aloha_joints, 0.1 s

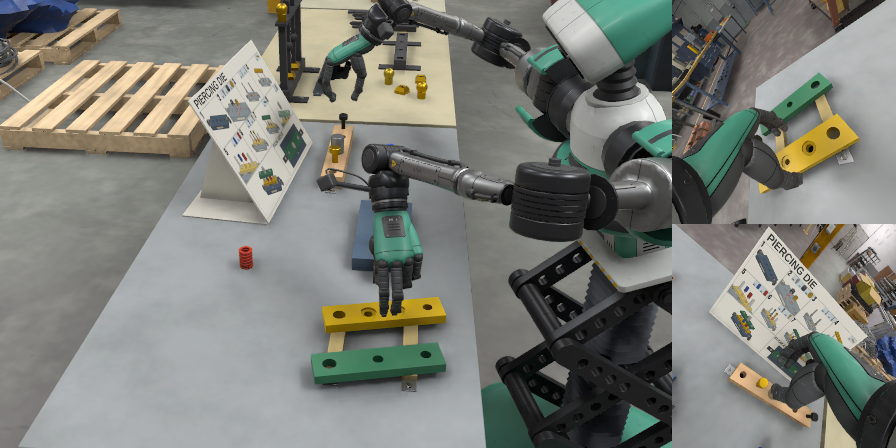R joints 109 88 -72 115 -103 83 -143, 494 -395 210, 0 -1 -100, 98 -19 0, 32, tips 15 23 124, 24 70 125, 6 70 125, -10 40 66, -22 39 60. L joints 117 28 -108 98 86 -112 154, 509 156 69, 0 1 -100, -2 -100 -1, 70, tips 15 -4 125, 24 -89 125, 6 -89 125, -10 -40 66, -21 -39 60. Torso joints 175. Base. Camera 732 1115 782, -13 -85 -51, -99 14 0
[2.050, 0.487, -1.888, 1.703, 1.504, -1.950, 2.686, 0.73, 0.015, -0.004, 0.125, 0.024, -0.089, 0.125, 0.006, -0.089, 0.125, -0.010, -0.040, 0.066, -0.021, -0.039, 0.060, 1.894, 1.531, -1.257, 2.008, -1.791, 1.440, -2.490, 0.33, 0.015, 0.023, 0.124, 0.024, 0.070, 0.125, 0.006, 0.070, 0.125, -0.010, 0.040, 0.066, -0.022, 0.039, 0.060, 0.175, 0.000, 0.000, 0.000]

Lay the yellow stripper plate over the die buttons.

[2.078, 0.468, -1.946, 1.704, 1.532, -1.896, 2.705, 0.73, 0.015, -0.004, 0.125, 0.024, -0.089, 0.125, 0.006, -0.089, 0.125, -0.010, -0.040, 0.066, -0.021, -0.038, 0.059, 1.897, 1.530, -1.254, 2.007, -1.788, 1.444, -2.490, 0.34, 0.015, 0.023, 0.124, 0.024, 0.071, 0.125, 0.006, 0.071, 0.125, -0.010, 0.040, 0.066, -0.021, 0.039, 0.059, 0.174, 0.000, 0.000, 0.000]
